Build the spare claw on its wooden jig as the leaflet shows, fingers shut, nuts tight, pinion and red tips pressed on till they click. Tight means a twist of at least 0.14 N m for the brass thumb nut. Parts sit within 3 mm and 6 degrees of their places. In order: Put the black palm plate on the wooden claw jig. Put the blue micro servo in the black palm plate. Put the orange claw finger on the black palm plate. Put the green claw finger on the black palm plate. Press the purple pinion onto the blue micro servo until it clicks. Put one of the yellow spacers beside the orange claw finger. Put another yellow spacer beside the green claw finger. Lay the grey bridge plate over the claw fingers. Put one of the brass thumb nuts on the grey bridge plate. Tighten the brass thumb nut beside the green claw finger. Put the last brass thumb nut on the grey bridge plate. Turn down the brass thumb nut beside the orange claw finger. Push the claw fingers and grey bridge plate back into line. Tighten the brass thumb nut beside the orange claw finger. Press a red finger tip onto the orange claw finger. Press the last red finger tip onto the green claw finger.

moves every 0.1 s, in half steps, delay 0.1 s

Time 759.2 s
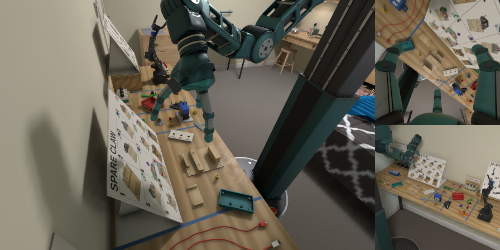C540 R505566335493600495443500582148t500416653i573542653m427542653e552532383

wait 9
R501500502499500503500
R499500507492504512500t500506500i495497500m505497500
R494498516486508522500t500512500i490494500m510494500
R490494531477510532500i490494500m510494500
R488492545472512541500t500509500i491495500m509495500
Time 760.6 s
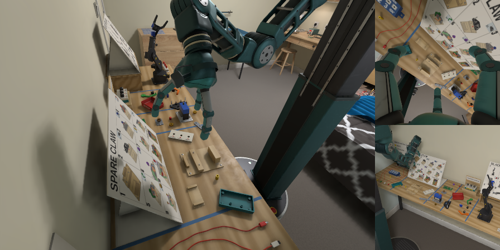C540 R503566338477596486447500585131t500426653i564537653m436537653e559541388

R486490552468514545500t500506500i491495500m509495500
R485490553467514543500t500505500i491495500m509495500
R488494541471510537500t500505500i491495500m509495500
R493498523478506530500t500507500i491495500m509495500
R497500508490504516500t500508500i490494500m510495500
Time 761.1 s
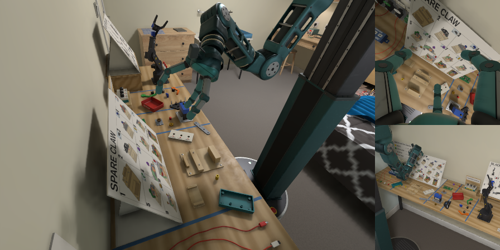C540 R499563349443575466455506589106t500435653i551530653m449530653e577555403

R498500501t500508500i490494500m510494500
Rt500508500i490494500m510494500
R498500501500500500500t500508500i490494495m510494495
Rt500508499i490494490m510494490
Rt500508499i490494486m510494486 B501500493
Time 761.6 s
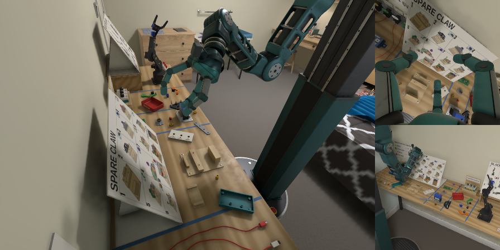C540 R498563349441573466456506589072t500448653i535520649m464521649e578556403

Rt500511496i490494488m510494488 B502500480
Rt500512492i490494493m510494493 B503500465
Rt500511490i491495497m510494497 B504500451
R497500503t500512488i494497499m506497499 B505500440
Rt500511491i495497499m505497499 B505500433
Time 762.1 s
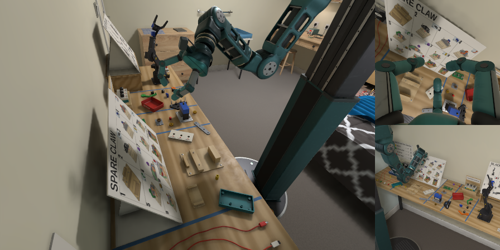C540 R488563368437573474469506595039t500465642i522513637m479512637e575556411

Rt500509495 B505500429
R501500502t500506498 B506500427
Rt500505500 B506500429
Rt500504500 B505500435
Rt500503499i499499499m501499499 B505500443
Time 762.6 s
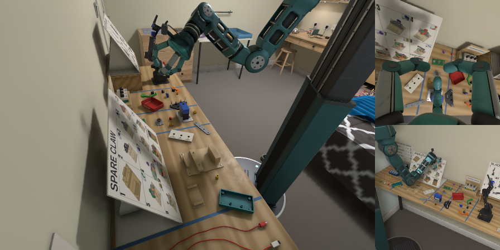C540 R477563407433573491494506600028t500476637i519511636m481511636e572556425

Rt500505498i495497497m505497497 B504500455
R501500497t500501500i499499500m501499500 B503500469
Rt500503499i496497498m505497498 B501500484
R502500495t500499501i502501502m498501502
hold
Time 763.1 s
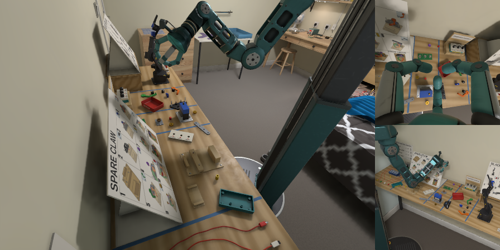C540 R476563422432573498505506600020t500480635i515509635m485509635e572556431

Ri503502502
Rm498501501
hold
hold
hold
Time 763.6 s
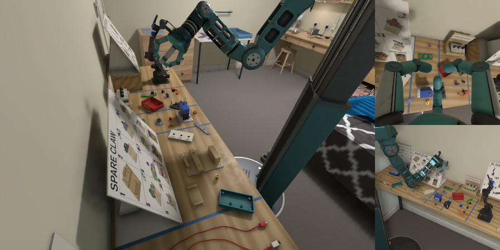C540 R476563422432573498504506600025t500479636i518511636m482510637e572556431

hold
R500504500
R500514500e500514500
R500526500e500528500
R500538500e500538500
R500546500e502542499
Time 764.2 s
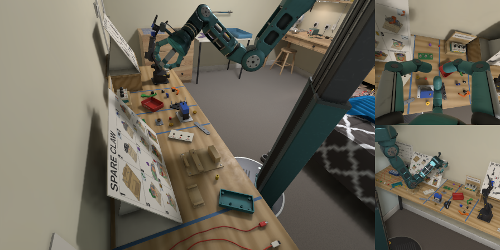C540 R476566422432573498504506600025t500479636i518511636m482510637e572559431

R500550500e504544500
R500548500e504542498
R500542500e500540500
R500538500e500540500
R500538500e500540500
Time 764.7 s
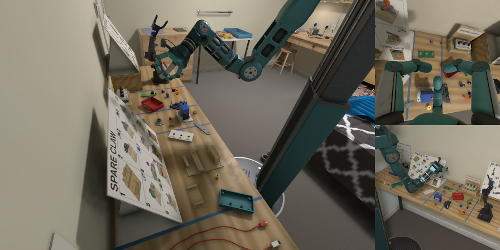C540 R476579422432573498504506600025t500479636i518511636m482510637e573570431

R500542500e500540500
R500542500e500540500
R500540500e500540500
R500536500e498540501
R500536500e498540501
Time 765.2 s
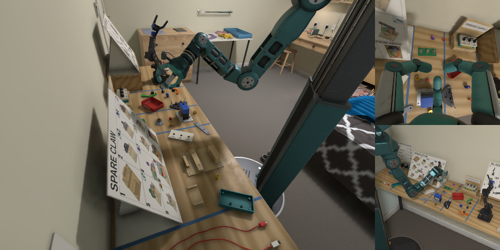C540 R476591422432573498504506600025t500479636i518511636m482510637e573583431

R500538500e500540500
R500540500e500540500
R500536500e498540501
R500524500e494536501
R500510500
